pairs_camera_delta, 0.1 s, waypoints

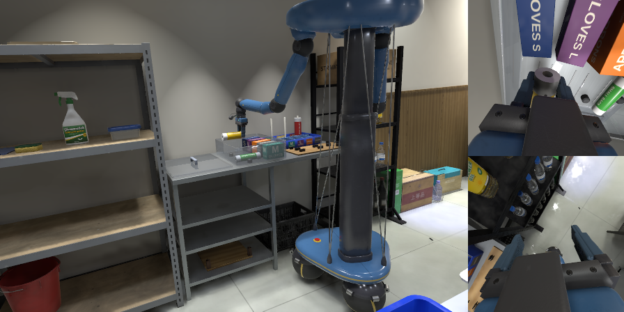R 1012 -345 1998, 25 78 57, 90 3 -44, 94. L 54 -153 2012, 3 97 26, 42 22 -88, 43. Base. Camera 1234, -7 -97 -22

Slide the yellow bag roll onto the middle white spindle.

R: position x=+1 y=-1 z=-1 rotation rx=-0.2 ry=+0.0 rz=+0.1 | L: position x=+36 y=-71 z=+0 rotation rx=+10.6 ry=-13.0 rz=+3.4 grip=-3 | base forward=+0 left=+0 turn_left=+0.0
